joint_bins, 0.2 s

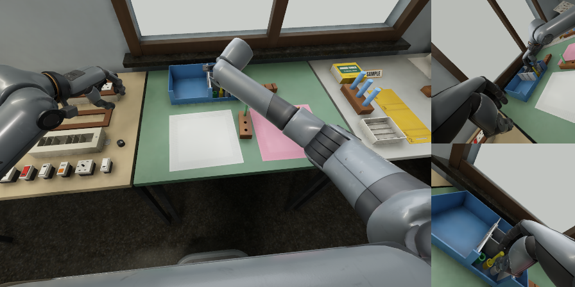R joints 50 23 -43 70 21 -61 45, 754 -90 868, 11 2 -99, 99 4 11, 13, tips 17 32 123, 25 61 124, 6 61 125, -13 40 66. L joints 6 63 -7 129 55 -51 16, 564 238 982, 29 -16 -94, -83 44 -33, 30, tips 17 -23 124, 26 -70 125, 6 -70 124, -13 -41 67. Torso joints 620. Base. Camera 122 -6 1363, 56 -5 -83, -9 -100 0

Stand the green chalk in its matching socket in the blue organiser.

114 149 130 165 133 133 114 34 128 128 128 128 128 128 128 128 128 128 128 128 128 128 128 128 128 128 128 80 128 128 128 128 128 128 128 128 128 128 128 128 128 128 128 128
